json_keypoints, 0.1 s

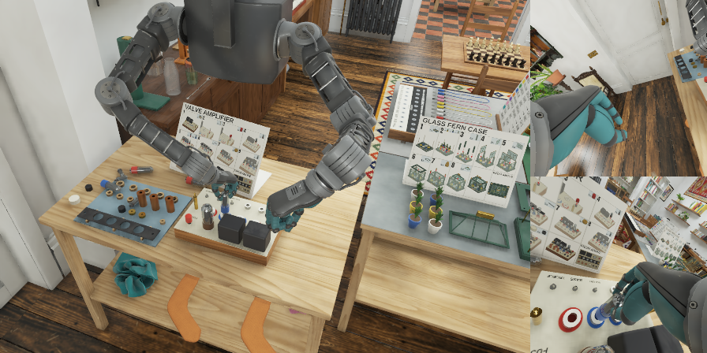R 295 63 983, -2 0 -100, -86 52 1, 20, tips 14 31 124, 24 67 125, 3 64 125, -11 43 56. L 652 371 1289, 2 -5 -100, -49 87 -5, 4, tips 15 -33 124, 16 -61 125, 7 -43 74, -10 -40 66. Base. Camera 1247 519 1936, -74 -24 -63, -33 94 3
{"right": {"points": [296.5, 63.3, 1103.4, 311.6, 52.8, 983.2, 277.7, 73.3, 983.7], "thumb": [13.9, 30.7, 123.7], "index": [23.7, 66.6, 125.3], "middle": [3.5, 64.1, 124.6], "ring": [-10.7, 43.5, 55.5]}, "left": {"points": [649.8, 377.0, 1409.2, 645.9, 381.5, 1288.8, 658.0, 360.3, 1290.0], "thumb": [15.0, -32.7, 124.0], "index": [15.8, -60.8, 125.3], "middle": [6.6, -43.3, 74.0], "ring": [-10.0, -40.1, 65.8]}, "base": [0.0, 0.0, 0.000]}

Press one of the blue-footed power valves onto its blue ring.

{"right": {"points": [299.8, 61.5, 1098.5, 306.8, 55.3, 978.3, 285.9, 67.9, 978.8], "thumb": [19.0, 67.0, 106.0], "index": [20.7, 43.6, 116.3], "middle": [4.9, 46.1, 115.9], "ring": [-10.8, 43.5, 55.6]}, "left": {"points": [649.9, 377.0, 1409.3, 645.8, 381.7, 1288.8, 658.1, 360.1, 1290.1], "thumb": [15.1, -33.1, 124.1], "index": [15.2, -60.0, 125.4], "middle": [6.6, -43.2, 74.0], "ring": [-10.0, -40.2, 65.8]}}
